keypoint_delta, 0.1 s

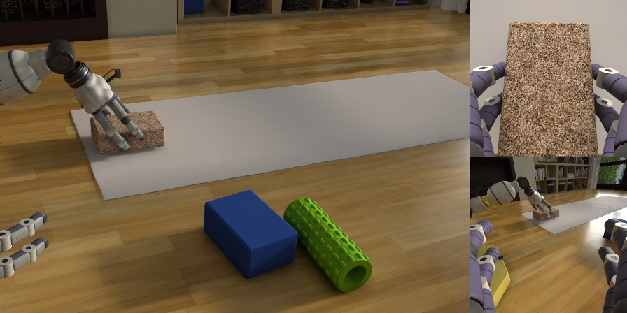R -465 671 882, 20 7 98, 98 3 -20, 202, tips 29 -117 235, 29 116 235, -29 116 235, -29 -116 235. L -331 862 1700, 53 82 22, 38 0 -92, 143, tips 29 84 235, 29 -85 235, -29 -85 235, -29 84 235. Camera 924, 3 49 87, 100 -5 0

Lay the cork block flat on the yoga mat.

R500500500i500500500r500500500 L500500501494500514506500486t500475500i500541498m500542498r500457497
